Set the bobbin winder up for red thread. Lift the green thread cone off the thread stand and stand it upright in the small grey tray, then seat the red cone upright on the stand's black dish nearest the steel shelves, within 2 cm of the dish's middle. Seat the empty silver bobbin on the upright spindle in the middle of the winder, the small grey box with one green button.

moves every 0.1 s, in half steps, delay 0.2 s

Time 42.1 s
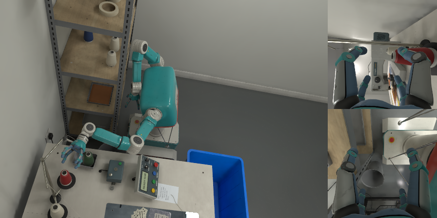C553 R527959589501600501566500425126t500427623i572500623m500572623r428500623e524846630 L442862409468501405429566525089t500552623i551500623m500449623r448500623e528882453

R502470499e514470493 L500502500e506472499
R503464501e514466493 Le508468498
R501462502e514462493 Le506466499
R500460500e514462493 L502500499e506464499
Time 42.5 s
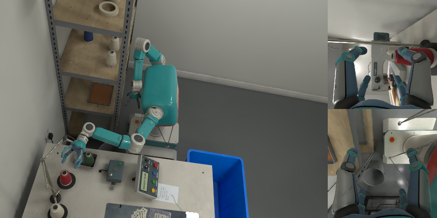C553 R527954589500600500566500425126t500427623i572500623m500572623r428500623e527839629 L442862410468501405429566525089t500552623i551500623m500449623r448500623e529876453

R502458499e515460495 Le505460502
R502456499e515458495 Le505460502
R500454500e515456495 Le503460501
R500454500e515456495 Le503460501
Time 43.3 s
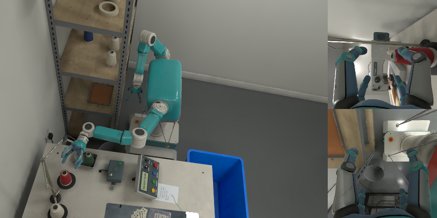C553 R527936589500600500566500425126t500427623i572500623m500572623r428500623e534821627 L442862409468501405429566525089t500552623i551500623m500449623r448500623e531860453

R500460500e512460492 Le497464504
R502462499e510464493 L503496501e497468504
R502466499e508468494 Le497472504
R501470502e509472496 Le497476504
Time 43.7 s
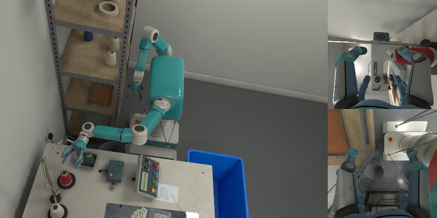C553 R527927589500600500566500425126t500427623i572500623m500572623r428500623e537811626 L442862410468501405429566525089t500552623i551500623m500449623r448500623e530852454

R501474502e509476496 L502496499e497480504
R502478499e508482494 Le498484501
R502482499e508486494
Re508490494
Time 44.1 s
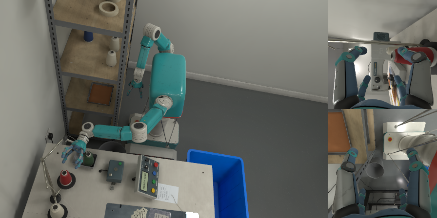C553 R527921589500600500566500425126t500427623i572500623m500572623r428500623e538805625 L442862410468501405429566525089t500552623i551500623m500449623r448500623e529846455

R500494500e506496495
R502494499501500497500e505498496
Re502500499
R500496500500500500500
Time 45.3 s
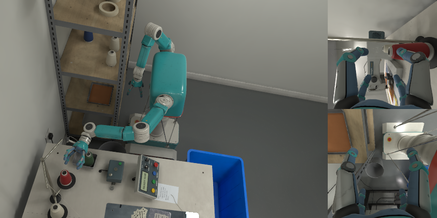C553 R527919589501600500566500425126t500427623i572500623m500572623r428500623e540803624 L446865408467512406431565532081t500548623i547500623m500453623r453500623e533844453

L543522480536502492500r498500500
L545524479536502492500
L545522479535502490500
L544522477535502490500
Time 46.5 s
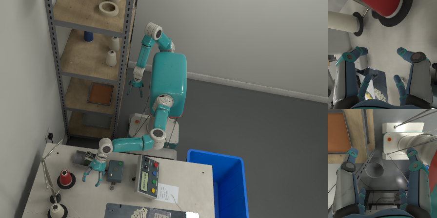C553 R527919589501600500566500425126t500427623i572500623m500572623r428500623e540803624 L474883395475581446443533576085t500550623i549500623m500451623r451500623e555845446

L546526476537502489500
L543524478535502490500
L541528479533500491500
L537530480530500493500
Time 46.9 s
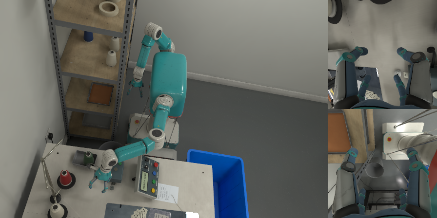C553 R527919589501600500566500425126t500427623i572500623m500572623r428500623e540803624 L483890391481594471446514583085t500550623i549500623m500451623r451500623e554846446

L526528485522502494500
L514524493512502497500
L507516497
hold
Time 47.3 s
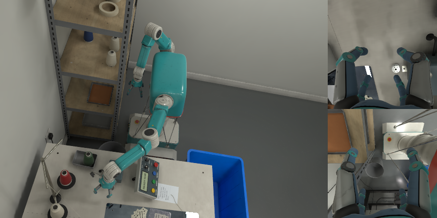C553 R527919589501600500566500425126t500427623i572500623m500572623r428500623e540803624 L490896388485598489447501585085t500550623i549500623m500451623r451500623e546847447

L500500500
hold
hold
hold
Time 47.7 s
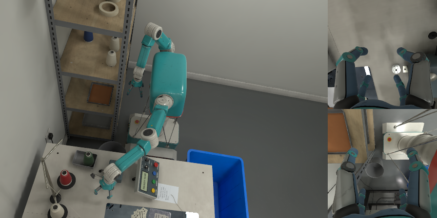C553 R527919589501600500566500425126t500427623i572500623m500572623r428500623e540803624 L490898387485598491447500585085t500550623i549500623m500451623r451500623e545848447

hold
L501504502
L499510503
L499514503
L497516504
L497512504
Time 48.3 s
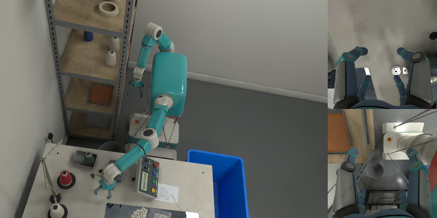C553 R527919589501600500566500425126t500427623i572500623m500572623r428500623e540803624 L490900388485598491447500585085t500550623i549500623m500451623r451500623e546849447

L499508503
hold
hold
hold
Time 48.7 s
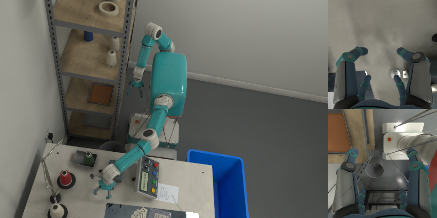C553 R527919589501600500566500425126t500427623i572500623m500572623r428500623e540803624 L489903388485598490447500585085t500550623i549500623m500451623r451500623e546849447

L502500499
L502502499
L500506500
L501508502
L501508502
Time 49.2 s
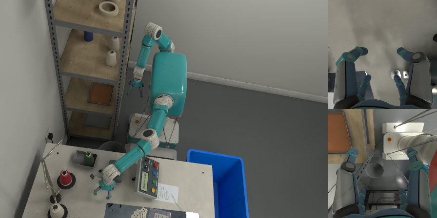C553 R527919589501600500566500425126t500427623i572500623m500572623r428500623e540803624 L489904388485598490447500585085t500550623i549500623m500451623r451500623e546849447

L500496500
L499496498r497500501
Lr498500500
Lr499500500
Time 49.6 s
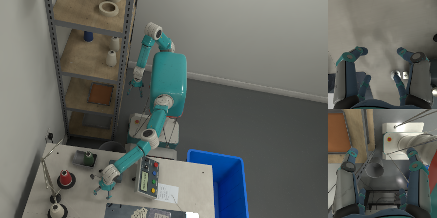C553 R527919589501600500566500425126t500427623i572500623m500572623r428500623e540803624 L489904388486599491447500585085t500550623i549500623m500451623r451500623e546849447

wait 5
L502500499
L505502497
L511502495
L519502489
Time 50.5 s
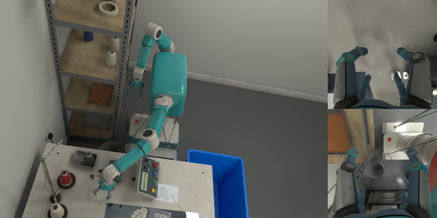C553 R527919589501600500566500425126t500427623i572500623m500572623r428500623e540803624 L489904388485598491447500585085t500550623i549500623m500451623r451500623e546849447

L525502484
L531500481
L533500480r497500501
L531502481
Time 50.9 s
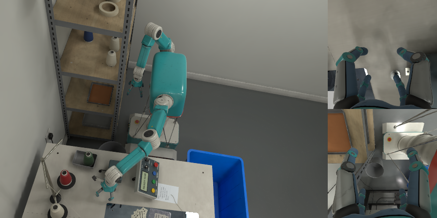C553 R527919589501600500566500425126t500427623i572500623m500572623r428500623e540803624 L493905386485599491447500585085t500550623i549500623m500451623r452500623e547850446

L525502484r496500501
L520502486
L514502491r495500501
Lr495500500
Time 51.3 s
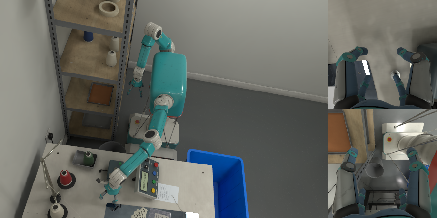C553 R527919589501600500566500425126t500427623i572500623m500572623r428500623e540803624 L498905383485599491447500585085t500550623i549500623m500451623r453500623e550850446

Lr495500500
Lr495500500
hold
L502500499r495500500
L502494499r494500500
L504488498500496500500t500493500i493500500m500506500r506500500
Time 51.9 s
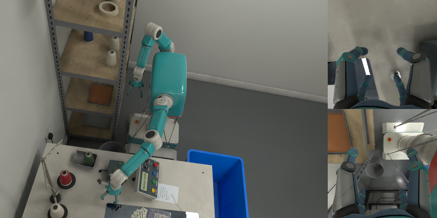C553 R527919589501600500566500425126t500427623i572500623m500572623r428500623e540803624 L500904383486599491447500585085t500550623i549500623m500451623r451500623e550850446

L508482503502490499500t500488500i488500500m500512500r511500500
L514480507505484496500i488500500
L521486512508476494500t500489500i488500500m500512500r512500500
L525492515509470491500t500495500i495500500m500505500r512500500
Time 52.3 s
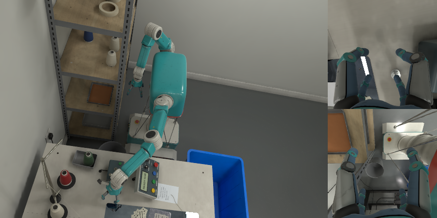C553 R527919589501600500566500425126t500427623i572500623m500572623r428500623e540803624 L501903383487599491444500583076t500544623i545500623m500455623r453500623e551849446

L529496515509468491500t500495500i495500500m500505500r505500500
L527498516509468491500t500496500i496500500m500504500r505500500
L526502514507470492500t500496499i494500499m500506499r504500499
L521508512506476493500t500498500i498500500m500502500r502500500
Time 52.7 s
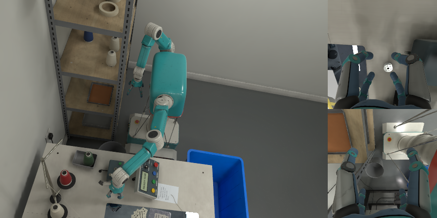C553 R527919589501600500566500425126t500427623i572500623m500572623r428500623e540803624 L506901386494600495429499570057t500535623i535500623m500465623r465500623e553848445

L514512507505484496500m500501500r502500500
L508514503504492498500
L503508501
hold
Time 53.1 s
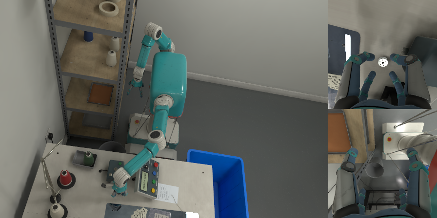C553 R527919589501600500566500425126t500427623i572500623m500572623r428500623e540803624 L510903388499600499417500556050t500531623i531500623m500468623r467500623e556848445

hold
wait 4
L501500502t500498499i498500499m500503499r502500499
L503504501499500498500t500494499i491500498m500509498r509500498
L504508500t500498500i498500500m500502500r502500500
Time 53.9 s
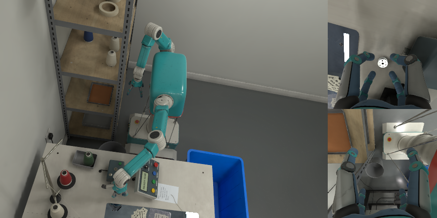C553 R527919589501600500566500425126t500427623i572500623m500572623r428500623e540803624 L510904388499600500417499555050t500531623i532500623m500468623r468500623e556848445

L503508501t500494499i491500498m500509498r509500498
L503508501t500502501i502500501m500498501r498500501
L504508503
L505508502
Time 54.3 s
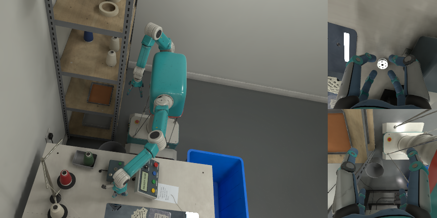C553 R527919589501600500566500425126t500427623i572500623m500572623r428500623e540803624 L511906389500600500417500555038t500527622i526500622m500475622r474500622e556848445

L504508500t500501500
L502508499
L500508500m500499500
L500508500
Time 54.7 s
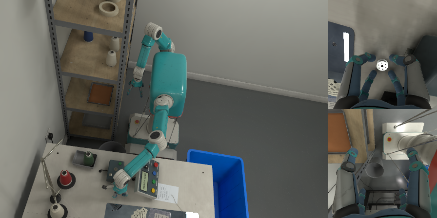C553 R527919589501600500566500425126t500427623i572500623m500572623r428500623e540803624 L511909389500600500416500555044t500529623i528500623m500472623r471500623e557849445

L500498500
Li501500500
hold
hold
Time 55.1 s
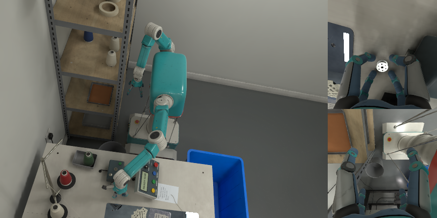C553 R527919589501600500566500425126t500427623i572500623m500572623r428500623e540803624 L511909389500600500417500555044t500529623i529500623m500471623r471500623e556849445

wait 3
L502496499t500496500i496500500m500504500r504500500
Lt500495500i495500500m500505500
Lr505500500
Lt500495500i495500500m500505500r505500500
Lt500495500i495500500m500505500r505500500
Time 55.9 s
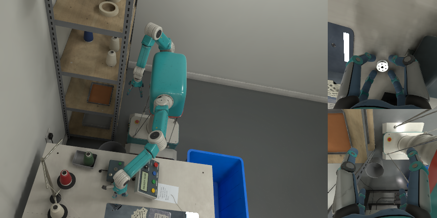C553 R527919589501600500566500425126t500427623i572500623m500572623r428500623e540803624 L511909389500600500417500555039t500526623i527500623m500473623r473500623e556849445

Li495500500m500505500r505500500
Lt500495500i495500500m500505500r505500500
Lt500495500i495500500m500505500r505500500
Lt500495500i495500500m500505500r505500500
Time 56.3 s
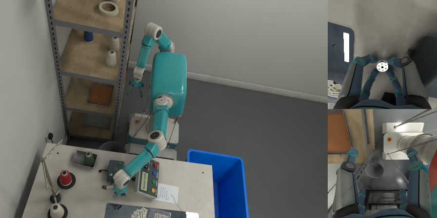C553 R527919589501600500566500425126t500427623i572500623m500572623r428500623e540803624 L511909389500600500417500555030t500521623i522500623m500478623r478500623e556849445

Lt500497500i495500500m500505500r505500500
Lt500499499i499500499m500502499r502500499
Lt500494497i492500496m500509496r509500496
Lt500489494i484500491m500516491r516500491
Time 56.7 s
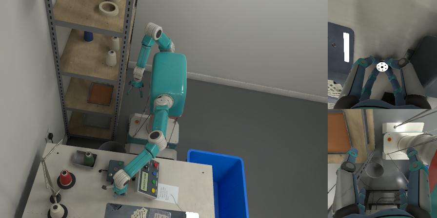C553 R527919589501600500566500425126t500427623i572500623m500572623r428500623e540803624 L511909389500600500417500555022t500517624i518500624m500482624r482500624e556849445

Lt500485492i480500489m500521488r520500488
Lt500486493i481500490m500520489r519500489
hold
Lr518500490
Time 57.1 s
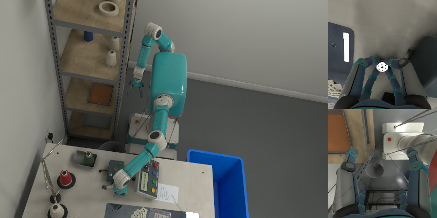C553 R527919589501600500566500425126t500427623i572500623m500572623r428500623e540803624 L511909389500600500416500555019t500516623i516500622m500483623r484500623e556849445

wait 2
L501486502
L501472502
L500456504500494500500
L498444510500486500500
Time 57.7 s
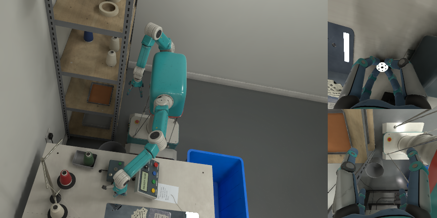C553 R527919589501600500566500425126t500427623i572500623m500572623r428500623e540803624 L511909389500600500417500555019t500516623i516500622m500483623r484500622e557849445

L495442518500476500500
L493446528500470500500
L491456537500466500500
L489466543500464500500
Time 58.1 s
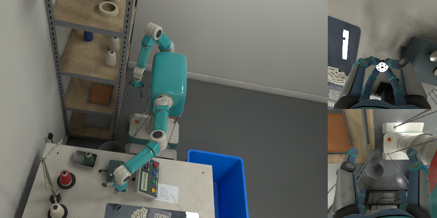C553 R527919589501600500566500425126t500427623i572500623m500572623r428500623e540803624 L510898391500600500411500546019t500516623i516500622m500483623r484500622e558847445

L489472547500464500500
L489476552500466500500
L488478554500464500500
L486480555500464500500
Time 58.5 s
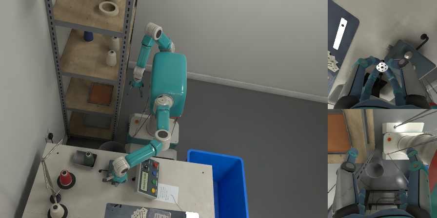C553 R527919589501600500566500425126t500427623i572500623m500572623r428500623e540803624 L508890400500600499402500522019t500516623i516500622m500483623r484500622e564846445

L486480555503464501500
L487480552503466501500
L491486542500472500500
L494492529500480500500
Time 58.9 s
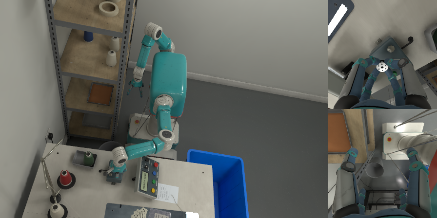C553 R527919589501600500566500425126t500427623i572500623m500572623r428500623e540803624 L505886412500600500400500496019t500516623i516500622m500483623r484500622e568845445

L496496515500488500500
L498498505
hold
hold
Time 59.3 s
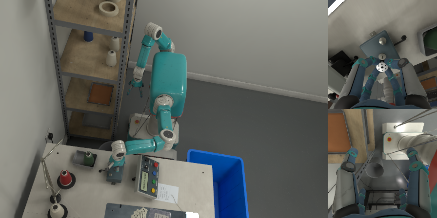C553 R527919589501600500566500425126t500427623i572500623m500572623r428500623e540803624 L503884418500600500402500480019t500516623i516500622m500483623r484500622e569845445

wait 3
L502502499t500484491i478500487m500524486r522500487
L502506499t500483490i477500486m500525485r523500486
L502508499
L502508499
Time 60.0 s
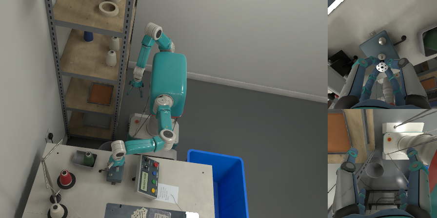C553 R527919589501600500566500425126t500427623i572500623m500572623r428500623e540803624 L503885418500600500402500480019t500516623i516500622m500483623r484500622e568845445

L502508499
L502508499
L502506499
L502506499
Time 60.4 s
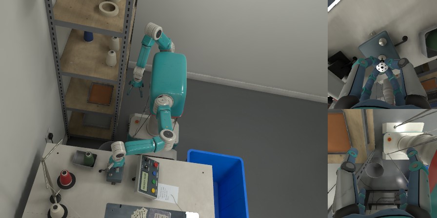C553 R527919589501600500566500425126t500427623i572500623m500572623r428500623e540803624 L503887418500600500402500480019t500515622i516500622m500483623r484500622e569845445

L502508499
L500510500
L501508502e501508497
L501508502
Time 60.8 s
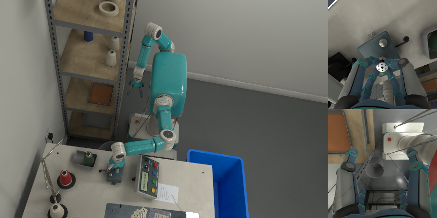C553 R527919589501600500566500425126t500427623i572500623m500572623r428500623e540803624 L503889418500600500402500480019t500515622i516500622m500483623r484500622e569845445

L502506499
L502508499
L502510499
L502510499
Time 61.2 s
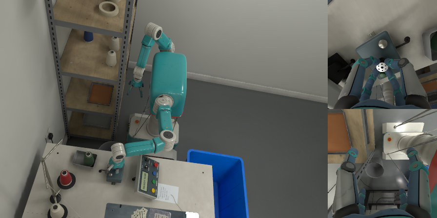C553 R527919589501600500566500425126t500427623i572500623m500572623r428500623e540803624 L503891418500600500402500480019t500515622i516500622m500483623r484500622e570846445

L502512499
L502514499
L502516499
L502514499
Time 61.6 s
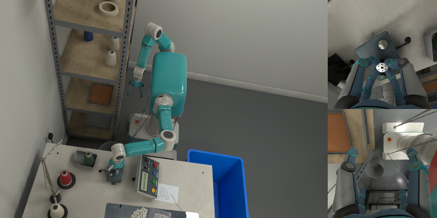C553 R527919589501600500566500425126t500427623i572500623m500572623r428500623e540803624 L503893418500600500402500480018t500515622i516500622m500483623r484500622e570846445

L502514499
L499500498500500500500
L502496499
L502498499
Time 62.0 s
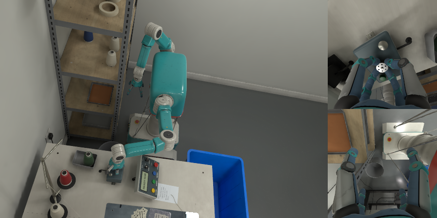C553 R527919589501600500566500425126t500427623i572500623m500572623r428500623e540803624 L503894418500600500402500480018t500515622i516500622m500484622r484500622e570846445

hold
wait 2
Lt500484491i478501488m500524486r522501488
L502498499502500499500t500492496i489500495m500512494r511500495
Lt500501500i500500501m500500501r501500500
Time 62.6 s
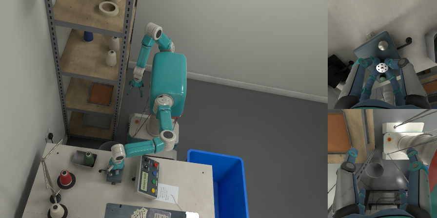C553 R527919589501600500566500425126t500427623i572500623m500572623r428500623e540803624 L503894418500600500402500480018t500515622i516500622m500483623r484500622e570846445

Lt500502500i501500500m500498500r499500500
Lt500503500i503500500m500497500r498500500
Lt500503499i503500499m500496499r497500499
Lt500506500i506500500m500494500r494500500
Lr494500500
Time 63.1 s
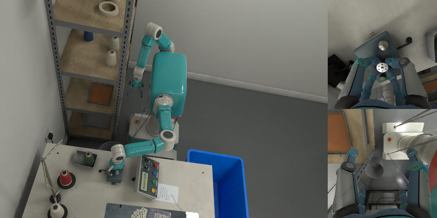C553 R527919589501600500566500425126t500427623i572500623m500572623r428500623e540803624 L503894418500600500402500480023t500518623i518500623m500481623r482500623e570846445

hold
hold
Lt500501500i502500500m500499500
L501492502t500509500i509500500m500491500r491500500
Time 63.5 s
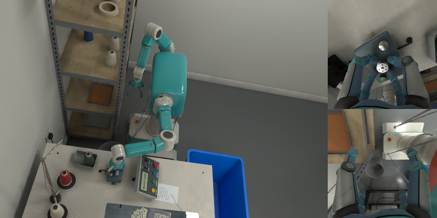C553 R527919589501600500566500425126t500427623i572500623m500572623r428500623e540803624 L503894418500600500402500480034t500524623i523500623m500476623r476500623e570846445

L501484502i509500500
L500468500
L500446500
L500426500
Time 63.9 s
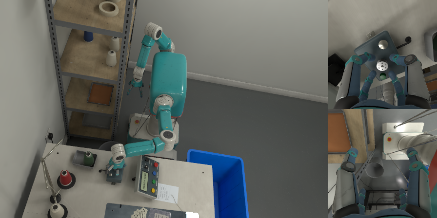C553 R527919589501600500566500425126t500427623i572500623m500572623r428500623e540803624 L503892418500600500402500480049t500532623i530500623m500469623r469500623e570846445

L500412500
L500418500
L500436500
L500458500
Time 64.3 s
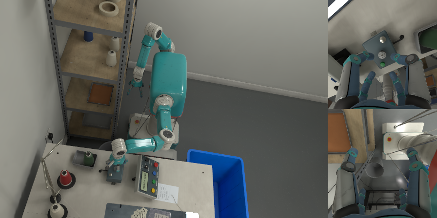C553 R527919589501600500566500425126t500427623i572500623m500572623r428500623e540803624 L503876418500600500402500480053t500533623i533500623m500467623r467500623e567845445

L500480500
hold
L502498499
hold
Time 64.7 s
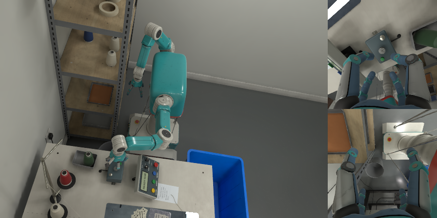C553 R527919589501600500566500425126t500427623i572500623m500572623r428500623e540803624 L503869418500600500402500480053t500533623i533500623m500467623r467500623e563844446

hold
hold
hold
hold
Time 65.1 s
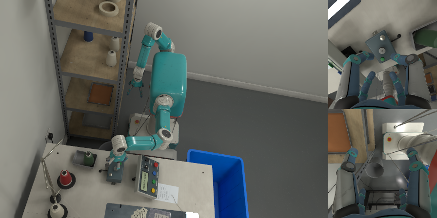C553 R527919589501600500566500425126t500427623i572500623m500572623r428500623e540803624 L503869418500600500402500480053t500533623i533500623m500467623r467500623e563844446

hold
hold
hold
hold
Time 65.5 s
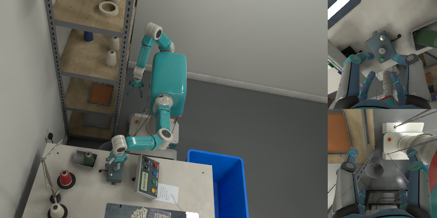C553 R527919589501600500566500425126t500427623i572500623m500572623r428500623e540803624 L503869418500600500402500480053t500533623i533500623m500467623r467500623e563844446

done
